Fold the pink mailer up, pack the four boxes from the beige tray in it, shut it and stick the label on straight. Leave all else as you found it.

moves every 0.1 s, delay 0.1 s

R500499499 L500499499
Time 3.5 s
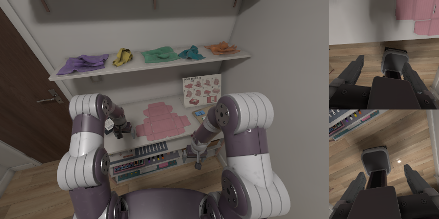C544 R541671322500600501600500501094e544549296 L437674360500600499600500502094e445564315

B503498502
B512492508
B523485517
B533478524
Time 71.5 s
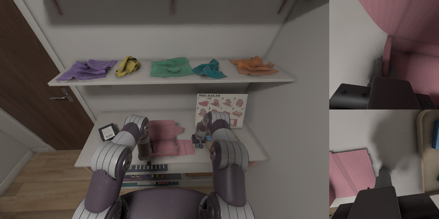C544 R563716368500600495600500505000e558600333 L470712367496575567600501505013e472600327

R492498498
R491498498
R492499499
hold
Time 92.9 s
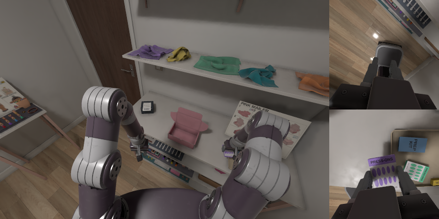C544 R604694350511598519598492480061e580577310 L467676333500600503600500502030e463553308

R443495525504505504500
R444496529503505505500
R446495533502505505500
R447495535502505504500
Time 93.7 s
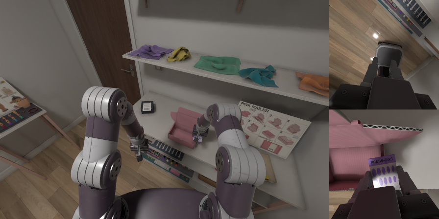C544 R560691376509597521594499465061e554578321 L467676333500600503600500502030e463553308

R451496533501506500500
R458496529501505501500
R467497522501504501500
R476497516
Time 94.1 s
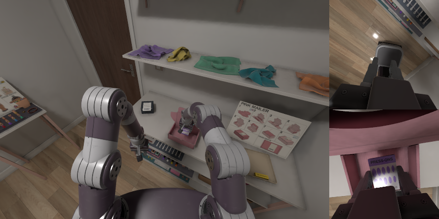C544 R539689391511597521590499456061e540586327 L467676333500600503600500502030e463553308

R484497511501502500500
R490498506
R496499502
hold
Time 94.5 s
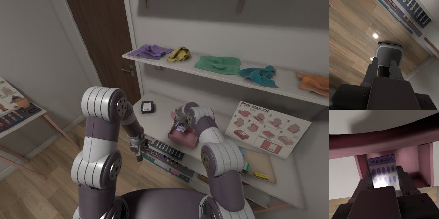C544 R534689394511597521589500455061e537589329 L467676333500600503600500502030e463553308

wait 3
R501499499
hold
R501500498
hold
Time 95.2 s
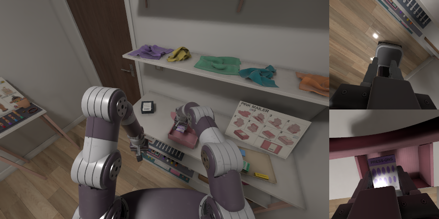C544 R534689394511597521589500455061e537589329 L467676333500600503600500502030e463553308

R500499499
hold
R497503500
R493511502500501500500
R492521503
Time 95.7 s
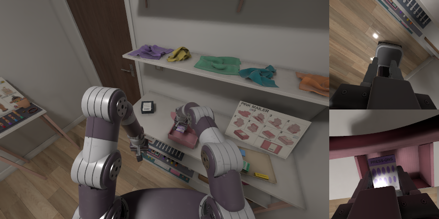C544 R534690394511597521589500455061e536590329 L467676333500600503600500502030e463553308

R495530502
R498532501
R499529499
R500523499
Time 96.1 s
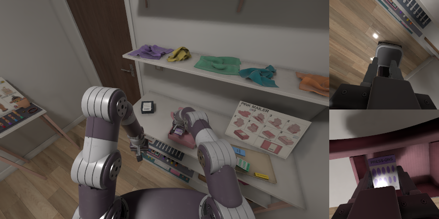C544 R531702395512597521589499454061e535600332 L467676333500600503600500502030e463553308

R501517499
R500512499
R500509499
R500505499
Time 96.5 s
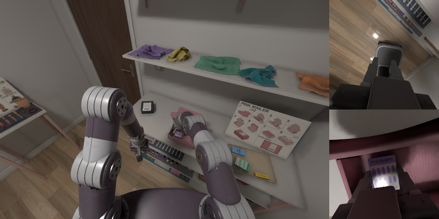C544 R531711395512597521589499454061e534608333 L467676333500600503600500502030e463553308

R500501499
hold
hold
R500499499500500500513
